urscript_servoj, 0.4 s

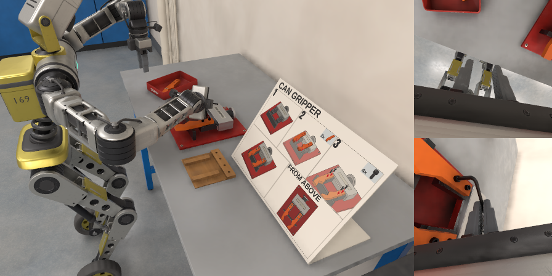R joints 87 68 -94 107 -69 26 -118, 526 -178 101, 54 69 -49, 29 39 87, 4. L joints 109 21 -80 106 -69 100 98, 346 30 187, 0 0 -100, 16 -99 0, 34. Torso joints 349. Base. Camera 181 -1073 657, 29 75 -60, 93 -36 0
servoj([1.5178, 1.1798, -1.6368, 1.8752, -1.2060, 0.4506, -2.0661]) # right
rq_move(246) # right
servoj([1.8974, 0.3695, -1.4047, 1.8517, -1.1966, 1.7508, 1.7037]) # left
rq_move(177) # left
set_torso([0.349])
set_base([0.000, 0.000, 0.0000])

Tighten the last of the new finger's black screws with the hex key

servoj([1.5988, 1.2407, -1.7416, 2.0832, -2.0702, 0.4304, -1.0836]) # right
rq_move(255) # right
servoj([1.8982, 0.3679, -1.4047, 1.8514, -1.1963, 1.7510, 1.7049]) # left
